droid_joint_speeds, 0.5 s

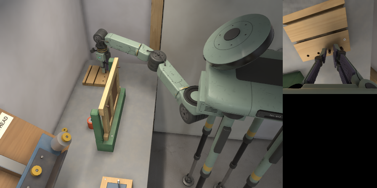R joints 54 100 -85 48 -86 100 4, 811 -336 58, 0 0 -100, -16 -99 0, 20. Torso joints 616. Base. Camera 321 811 1059, 15 -69 -71, -98 -22 1

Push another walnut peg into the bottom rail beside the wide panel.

[0.01, -0.02, -0.01, 0.02, -0.01, -0.02, 0.01, 0.84, 0.000, 0.000, 0.000, 0.000]
